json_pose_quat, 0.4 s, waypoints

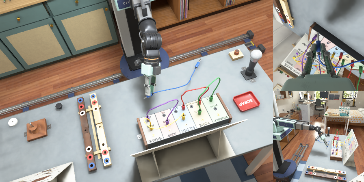R 778 -115 951, 56 -28 -78, -32 80 -51, 13. Base. Camera 1392 -210 1903, -56 3 -83, 26 96 -14
{"arm": {"position": [0.778, -0.115, 0.951], "rotation": [0.248, -0.233, 0.915, -0.217], "gripper": 0.013}, "base": [0.000, 0.000, 0.000]}

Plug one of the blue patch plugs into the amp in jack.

{"arm": {"position": [0.828, -0.088, 0.944], "rotation": [0.400, -0.075, 0.909, -0.091], "gripper": 0.000}}
